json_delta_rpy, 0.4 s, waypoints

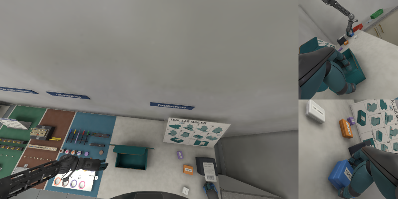R -78 -441 25, 17 -43 -89, 93 37 0, 56, tips 15 9 125, 24 80 125, 6 79 125, -10 40 66. L 93 325 131, -3 -25 -97, 9 96 -26, 34, tips 15 -22 125, 24 -71 125, 6 -71 125, -10 -40 66. Base. Head 0 66. Camera 220 0 966, 41 0 -91, 0 -100 0

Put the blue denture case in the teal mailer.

{"right": {"position": {"x": -0.1, "y": 0.0, "z": 0.0}, "grip": 0.40, "thumb": {"thumb_x": 0.1, "thumb_y": 15.8, "thumb_z": -1.3}, "index": {"index_x": -0.9, "index_y": -8.8, "index_z": -0.9}, "middle": {"middle_x": 0.0, "middle_y": -7.4, "middle_z": -1.2}, "ring": {"ring_x": 0.0, "ring_y": 0.3, "ring_z": -5.6}}, "left": {"position": {"x": 0.1, "y": -0.2, "z": 0.2}, "grip": 0.36, "thumb": {"thumb_x": -0.1, "thumb_y": -0.1, "thumb_z": 0.0}, "index": {"index_x": 0.0, "index_y": 0.1, "index_z": 0.0}, "ring": {"ring_x": 0.0, "ring_y": -0.2, "ring_z": -0.6}}, "base": {"forward": 0.0, "left": 0.1, "turn_left": 0.0}}
